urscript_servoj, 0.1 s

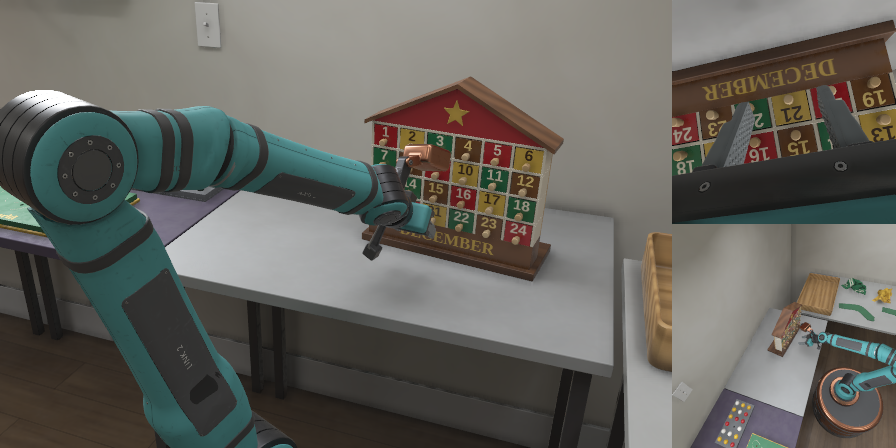R joints 12 -24 140 45 17 -53, 544 -54 107, 79 5 -61, -6 100 0, 60. Base. Camera -545 -535 671, 77 47 -43, 52 -85 1
servoj([0.2076, -0.4208, 2.4429, 0.7791, 0.3011, -0.9222])
rq_move(117)
set_base([0.000, 0.000, 0.0000])

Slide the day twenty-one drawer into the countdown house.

servoj([0.1992, -0.4341, 2.4282, 0.5759, 0.3422, -0.7069])
